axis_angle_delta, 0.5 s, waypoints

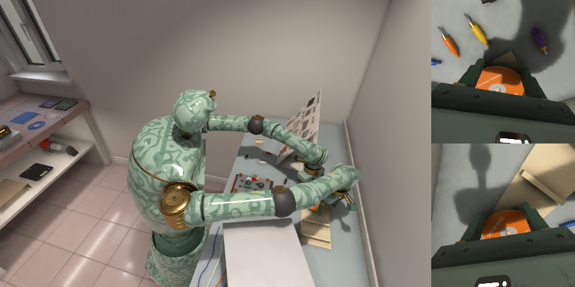R 679 -110 31, -2 5 -100, -89 -45 0, 72. L 629 -10 30, 3 -3 -100, 89 45 1, 72. Base. Camera 256 -668 857, -3 78 -63, 100 -1 -5

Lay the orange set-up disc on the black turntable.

right position: -2.8 1.1 4.1; rotation: 0.34 0.23 -0.91 2.4; gripper: 7.2
left position: -2.1 0.6 4.3; rotation: -0.40 -0.14 -0.91 2.0; gripper: 7.2
base: 0.0 0.0 0.0
